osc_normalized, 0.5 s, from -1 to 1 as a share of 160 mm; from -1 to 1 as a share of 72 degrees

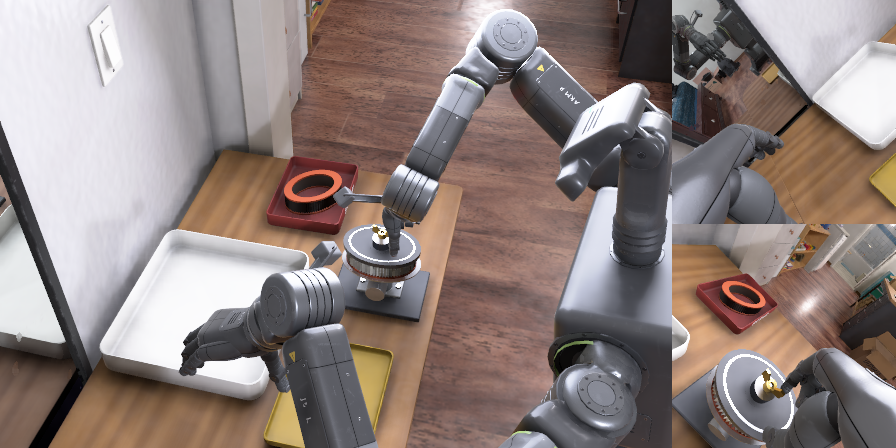R 436 -113 167, 0 0 -100, 39 -92 0, 25, tips 16 19 125, 15 75 125, 6 43 73, -10 42 63, -22 40 56. L 474 335 314, 0 0 -100, -100 0 0, 96, tips 15 12 123, 21 -106 124, 4 -106 125, -13 -107 122, -28 -104 102. Base. Camera 94 845 1153, 31 -66 -68, -91 -42 -1

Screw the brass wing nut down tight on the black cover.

[0.074, 0.187, -0.001, -0.004, -0.001, 0.108, 0.47, -0.007, -0.001, -0.006, 0.000, 0.000, 0.000, 0.000, 0.000, 0.000, 0.000, -0.010, 0.016, 0.003, 0.000, 0.019, -0.001, 0.002, 0.000, 0.000, 0.000, 0.000, -1.00, 0.000, 0.000, 0.000, 0.000, 0.000, 0.000, 0.000, 0.000, 0.000, 0.000, 0.000, 0.000, 0.000, 0.000, 0.000, 0.000, 0.000, 0.000]
